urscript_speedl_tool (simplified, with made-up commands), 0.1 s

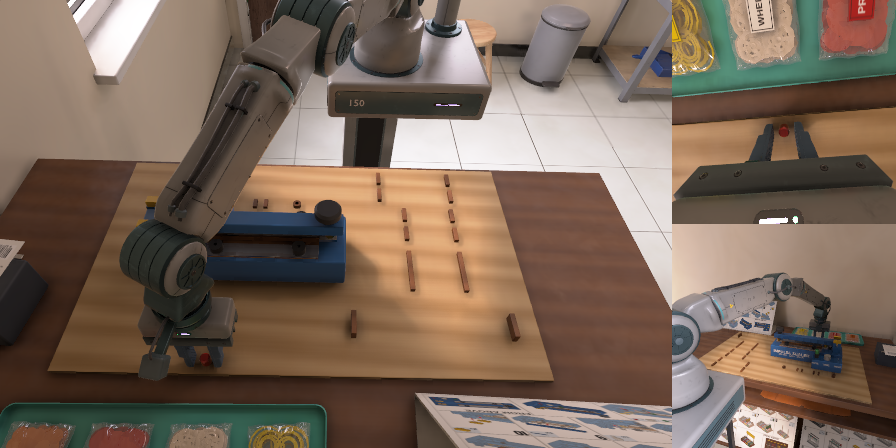R -175 620 253, 0 100 -9, -100 0 1, 29. Base. Camera 646, 2 77 63, 100 -3 0

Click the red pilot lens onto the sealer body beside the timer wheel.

speedl(in_tool([-0.004, 0.000, -0.003, 0.00, 0.00, 0.00]), a=5)
rq_move(188)
set_base([0.000, 0.000, 0.00])
